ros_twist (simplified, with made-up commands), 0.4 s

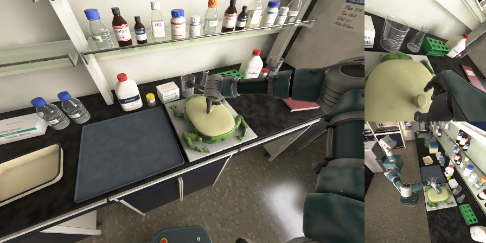R 630 -195 114, 1 1 -100, 87 -50 0, 30, tips 15 16 125, 15 78 126, 6 44 74, -10 41 64, -21 39 59. Base. Head -5 49. Camera 132 -10 604, 65 -5 -76, -8 -100 0

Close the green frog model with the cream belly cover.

twist: {linear: {x: -0.032, y: -0.002, z: 0.112}, angular: {x: 0.00, y: 0.00, z: 0.00}}
gripper: {position: 0.046}
thumb: {thumb_x: 0.000, thumb_y: -0.035, thumb_z: 0.000}
index: {index_x: 0.000, index_y: 0.035, index_z: 0.000}
middle: {middle_x: 0.000, middle_y: 0.000, middle_z: 0.000}
ring: {ring_x: 0.000, ring_y: -0.003, ring_z: 0.003}
little: {little_x: 0.000, little_y: 0.000, little_z: 0.000}
cmd_vel: {linear: {x: 0.000, y: 0.000}, angular: {z: 0.000}}
head: {pan: 0.00, tilt: 0.00}
